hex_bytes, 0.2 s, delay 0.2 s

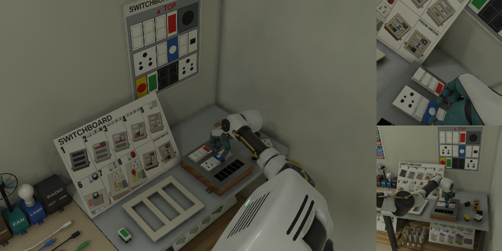R 120 963 1041, -1 100 -2, -68 1 74, 12, tips 15 27 123, 16 65 124, 6 43 71, -10 40 63, -21 39 57. Base. Camera 1051, 0 63 78, 100 0 0

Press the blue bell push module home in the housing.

7FB80581A8177ED800FFF80E8D37BE8217357BC8008047EF8008037E58018037F1800800800
